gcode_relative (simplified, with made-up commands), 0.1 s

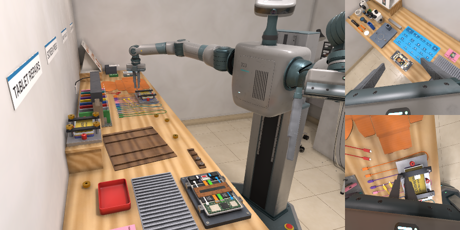R 232 -931 832, 0 0 -100, -76 65 0, 14. L 576 538 1104, 41 25 -88, 52 -85 0, 128. Base. Camera 1042 697 1361, -53 -76 -39, -82 57 1

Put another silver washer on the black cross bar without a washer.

T1 G91 G1 X-0.3 Y-0.1 Z-0.6 A0.0 B0.0 C0.0 S8.0
